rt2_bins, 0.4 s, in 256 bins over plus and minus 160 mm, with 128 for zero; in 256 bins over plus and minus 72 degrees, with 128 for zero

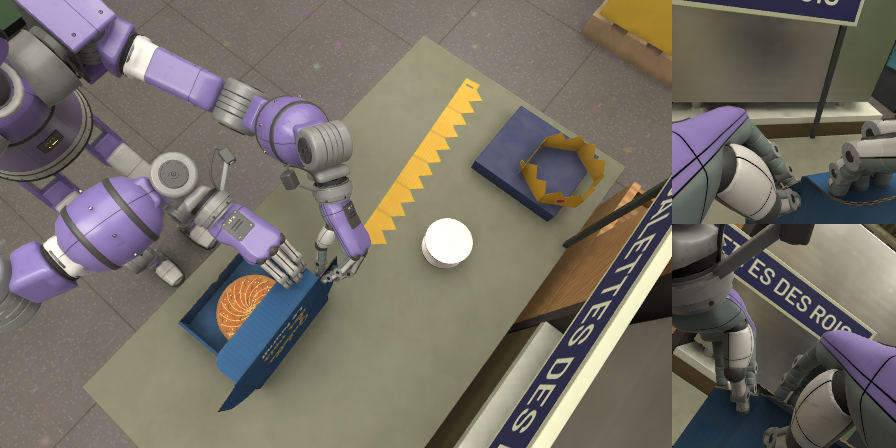R 650 89 288, 52 0 -85, 85 1 52, 27, tips 15 26 125, 21 69 126, 4 69 125, -12 68 122. L 703 120 249, 1 -65 -76, -100 -1 0, 0, tips 16 -38 124, 21 -50 125, 5 -50 125, -12 -49 122. Base. Camera 825 -4 1018, -20 25 -95, 79 61 0

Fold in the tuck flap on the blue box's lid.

0 133 128 97 129 100 128 188 128 128 128 128 127 128 128 127 128 128 128 129 128 128 128 128 128 128 255 128 128 128 128 128 128 128 128 128 128 128 128 128 128 128
